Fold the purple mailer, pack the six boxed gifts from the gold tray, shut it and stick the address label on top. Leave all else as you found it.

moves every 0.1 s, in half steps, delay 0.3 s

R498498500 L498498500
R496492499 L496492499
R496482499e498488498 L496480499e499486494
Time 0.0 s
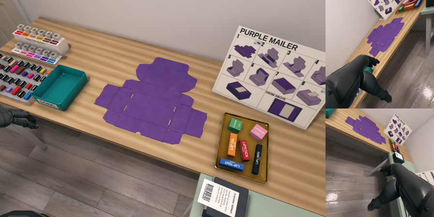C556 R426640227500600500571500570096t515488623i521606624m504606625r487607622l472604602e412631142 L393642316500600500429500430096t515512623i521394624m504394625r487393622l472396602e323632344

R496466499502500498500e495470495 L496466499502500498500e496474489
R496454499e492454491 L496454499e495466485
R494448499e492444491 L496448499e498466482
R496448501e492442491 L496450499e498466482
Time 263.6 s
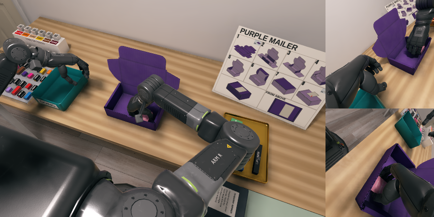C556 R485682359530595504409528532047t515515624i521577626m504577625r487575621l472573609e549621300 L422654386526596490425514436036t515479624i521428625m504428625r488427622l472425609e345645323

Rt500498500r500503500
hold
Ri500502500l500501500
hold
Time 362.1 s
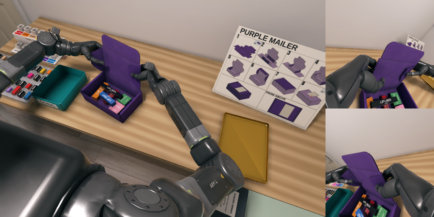C556 R475653393417547531535500594002t515540623i518558625m504556623r488552621l472556609e540634284 L443653411574547452446501416022t516466621i520429625m504429624r487432622l472430610e361628343

L507498492t500496499i500510498m500502499r500504499
L507496492498508500500t500500501i500504499m500501500r500501500
Rt498527486i495482492m500498500 L505496493498510500500t500502501i499500500m499500500r500500499
Rt497528486r500501500 L505496493t500502500i500499500m500499500r500499500l500498500
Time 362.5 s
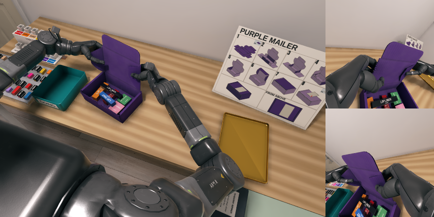C556 R475654393418548531535500594002t516540623i523558625m504555623r488552621l472556609e540634284 L443653411573547450443501418019t515463620i521428625m504429624r488432622l472430610e362627344

L503496493500508500500i500502500m500501500r500501500l500499500
Ri499480491 L496494493500504500500t500501500i500501500m501500500r500501500l500498500
Rm500497498r500498499 L489492494500498500500t500502500i500500499m500498499r501499500l500497500
L479492496500494500500t500515502i500493499m500491500r501490499l500488500e472496492
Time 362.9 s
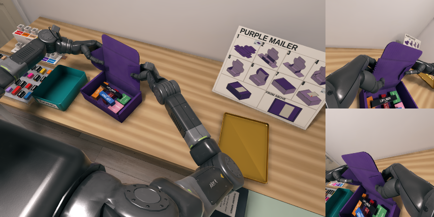C556 R475653393417547531535501594002t516540623i519558625m504555624r488552621l472556609e540634284 L442653411571547448441501420025t515466621i520425626m503427624r487430622l472429610e363626346

L468494503500490500500t500513502i501498499m500495500r501492499l500494500
L446500515498484500500t500516503i501493500m500493501r500491500l500492499
L429500531498480500500t500508502i502497501m500498501r500497500l501498499
L437502540500482500500t500510501i501491500m500493501r499493500l501492500
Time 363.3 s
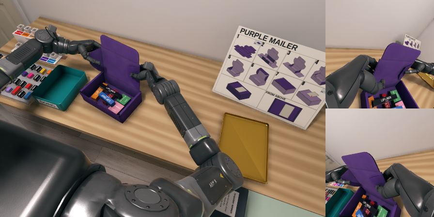C556 R474653393417547531535500594002t514540623i516558624m504556624r488552621l472556609e539634284 L439652411572547449442501418037t515474622i520421625m504422624r488425622l472421610e360626345

L463504538500486500500t500504500i500499500m500497500r500498500l500497500
Ri503479491 L487506535500488500500t500507500i500496500m500493500r500494500l501497500
L498504531500488500500t500505500i499500500m500497500r500496500l500497499
Rt501523489i501481492m500497499 L502502518i500499500m500498500l500498500
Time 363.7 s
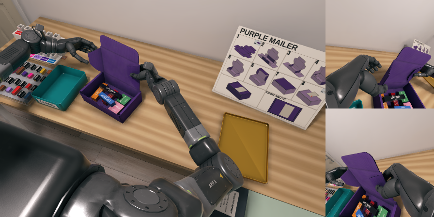C556 R474653393417547531535500594002t514540623i516558624m504556624r488552621l472556609e540634284 L426652418578546459453500412057t515487624i522414625m504416626r488417621l472414610e354625342

Rt498526487i494486493 Ll500498500
Rt499528486r500496498 L502496498
Rt499521491i498487494m501498499
Rt499518492i499486494
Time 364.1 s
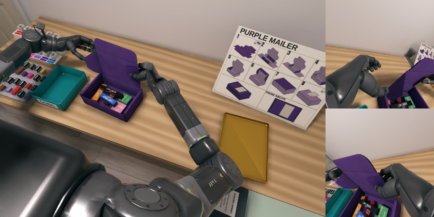C556 R474654393417547530535500594002t516539623i524556625m504556624r488554621l472556609e539634284 L426654424581546464459500409065t515492624i521413625m504412625r488413621l472412609e357625344

Rt500521490i499483493
Rt499519492i499485494 L503498495500498500500t500497500i500503500m500503500r500503500l500501500
Rt499517493i499486494m500498499r501496499 L511500485500488502500t500495500i500505500m500505500r500505500l500503500
L521500471502480502500i500505500m500507500r500505500l500506500
L527498462502484500500t500495500i500505500r500505500l500504500
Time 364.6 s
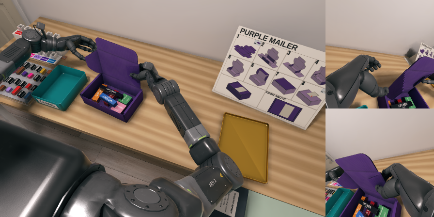C556 R474653393417547530535500594002t515540623i521558625m505557624r487554621l472556609e540634284 L426654424581546464459500409065t515493624i521413625m504413625r488413621l473411609e357625344

Rt499519492i500485494 L526496460t500496500i500505500m500505500r500505500l500504500
Rt500522490i500484493m500497499 L526494468500508498500t500496500i500505500m500504500r500505500l500504500
Rt500517493i500487495m500498500 L524496477500520500500t501498500i500502500m500501500
L526494486500530500500t501490499i500506500m500503500
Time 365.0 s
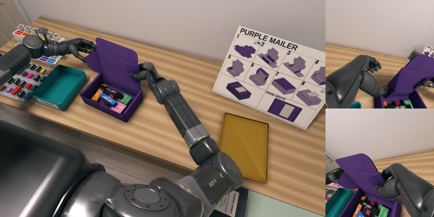C556 R474653393417547530535500594003t514540623i520557624m504557624r487554621l472556609e540634284 L429654419584547473469500405054t515488624i521419625m504419625r488418621l473417609e351628338

Rt500519492i498486494m500498499 L528494486500536500500t502482497i500510499m501506499r500505500l500505500
Rt499518493i498487495 L533496483500530500500t503472493i499515497m501509498
Rt500519492i498486494 L537496480500522500500t503473492i499515497m500510498r500508500l500508500
Rt500522490i499484493m500497499r501496498 L533496481t503481494i500511498m500509499r500507500l500507500e517496513
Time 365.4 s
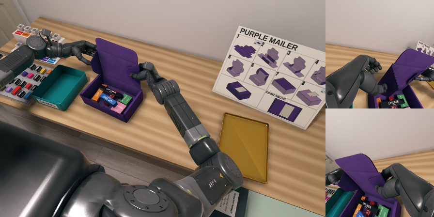C556 R474653393417547530535500594003t515539623i522557625m504557624r487554621l472556609e540634284 L434654414580547462457500410045t514483624i521423625m504422625r488423621l473420609e354628340

Rt501525488i499482492 L526498486t502492498i500507499m500505500
Rt501527486i499481491m500496498 L520498490t502493498i500511497m500506499r500506500l500507500
Rt501528486i499480491m500495498r501495498 L519498492t502492498i500512497m500506499r500506500l500507500
Rl500499500 Lt502490497r500506500
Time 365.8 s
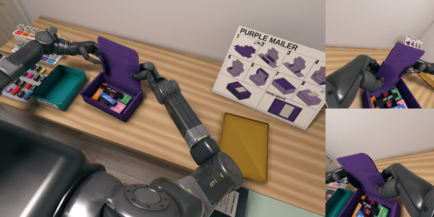C556 R475653393417547531535500594003t515540623i521558625m504557624r487553621l472556609e540634284 L440653411573546449443500418009t515459619i520436624m504433623r488430622l473428609e361627345

L509498494500502500500t503488496i500511497m500504500r500504500l500504500
Lt503486494i500513495m500504499r500504500l500503500
Lt503484494i499515495m500505499r500503500l500503500
Lt503483492i499516494m500506498r500503500
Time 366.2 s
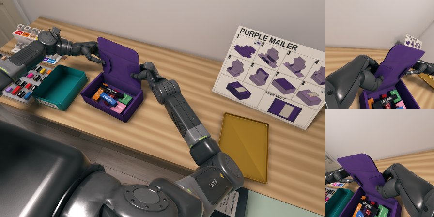C556 R475653393417547531535500594002t513540623i516557624m504556624r488553621l472556610e540634284 L443653410573547450443500418002t515457619i521440623m504440623r488438622l473436610e361627345

Lt503482492i499517494l500502500
Lt503481491i500518493m500507497r500502500l500502500
Rt504528486i503479491 Lr500502500
hold
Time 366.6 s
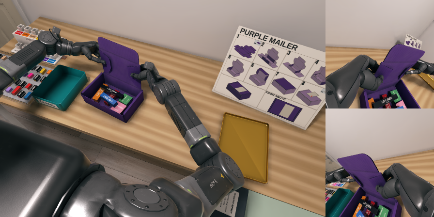C556 R475653393417547531535500594002t513540623i517557624m504556624r488553621l472555609e540634284 L443653411572547449443500418001t515457620i520440624m504441623r488442622l472440610e362627345

hold
Ri500481491 Lt503479490m501507498r500505498l500501500
R498498498500498500500 L512498489500500500500
R505498495 L519498484500498500500
R513494493502496502500i493486493m500498499 L526498480500498500500
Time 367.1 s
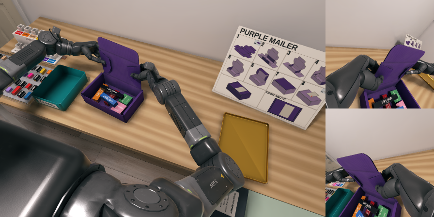C556 R475653393417547531535500594002t514539623i521557625m504556624r488553621l472555609e540634284 L443653411572547449443500418001t515457621i521441624m503442623r488443622l472442609e362627345

R519494492502492502500 L532500475500496500500
R525494491502492502500 L537498474500494500500
R530496488502492500500i497482492 L540498469500494498500
R532496487500490500500 L542498469500494498500
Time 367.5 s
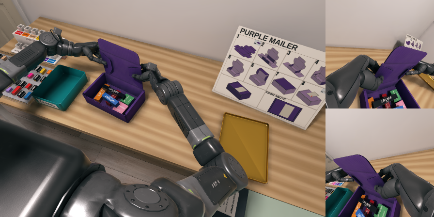C556 R478654392417548530534501594002t517538624i527555624m504555624r488552621l472555609e543632283 L445653409573547450444500417001t514458621i521442624m504442624r487444622l472443609e361627344

R534496487500490500500 L544498468500492500500
R534494489502492502500e526472497 L544498468500492500500
R530494488502492502500 L542500469500492498500
R528494488502492500500 L540500469498494498500
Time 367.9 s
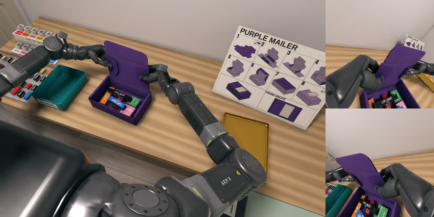C556 R485654390416548525528501596002t516539623i526556624m504555624r488553621l472555609e551624283 L451653405576547454448501415001t515458621i521442624m504443624r487444621l472443609e360630341

R524494489502492502500 L537498470498494500500
R520494490502492502500 L533498475500494500500m500507496e500498500
R512494491502492502500 L528500478
R505494495i492482491 L521498483500498498500
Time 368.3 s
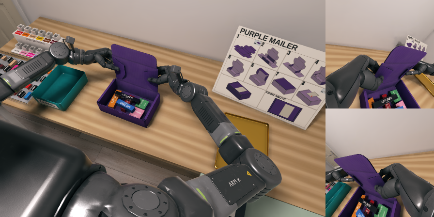C556 R494654387415548520524501597002t517538623i527556624m504555624r488553621l472555609e555621280 L459653401578547459453501412001t515458621i521442624m504443624r487444622l472443609e360632339

R498494498
hold
Ri491481491
L507500492
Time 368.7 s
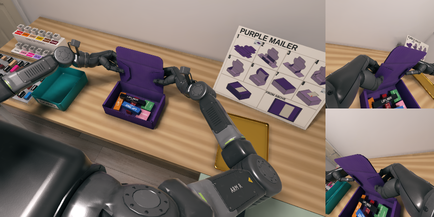C556 R499654385414547517520501598002t517538623i528555624m504555624r488552621l472555609e555622278 L464653398580547462456501410001t514458621i521442624m504443623r487444622l472443609e359631339

Rt500531485 Lt502488495i499508497m501504498r501502499
L503498493500502500500t500501500i500501500m500500501r500499500
Rt504530485i499481491m501497499r501495497 L499498496500504500500i500499500m500499500l500499500
L498498498500504500500t500502500i501499500m500498500r500498500l500498500
